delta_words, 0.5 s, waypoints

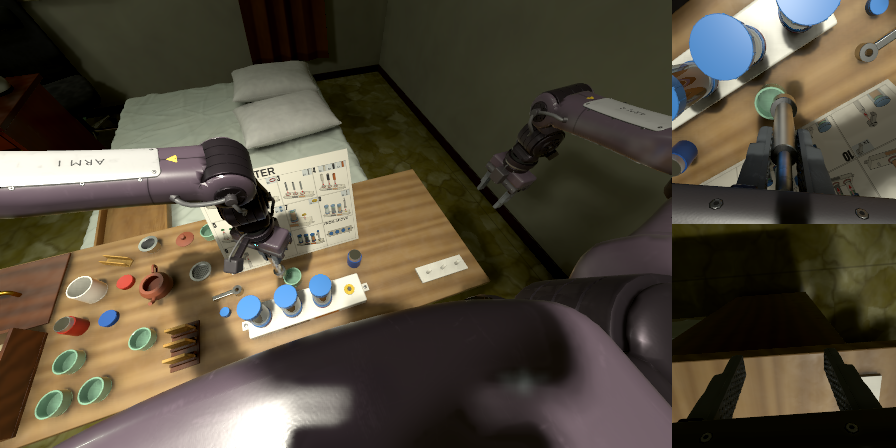R 469 553 461, 0 100 0, 32 0 -95, 66. L -153 516 238, 0 100 -1, -94 0 33, 19. Base. Camera 1482, 0 84 54, 100 0 0

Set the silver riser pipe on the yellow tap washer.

R right 0 tipaway 0 L right 144 down 11 away 5 cw 3 close 10 B500500500
